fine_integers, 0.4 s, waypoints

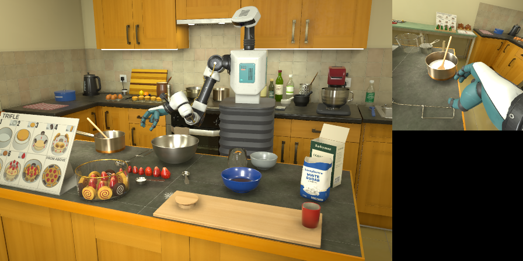R 389 -481 131, 36 -38 -85, -48 -86 17, 48, tips 15 15 124, 24 78 126, 6 79 125, -10 40 66, -21 39 60. Base. Camera 1991 178 557, -94 -23 -25, -24 97 -1
38941,-48120,13135,26955,-6363,6574,4832,1481,1508,12418,2363,7803,12556,623,7877,12541,-1023,4040,6628,-2115,3930,5967,0,0,0

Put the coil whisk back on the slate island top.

done
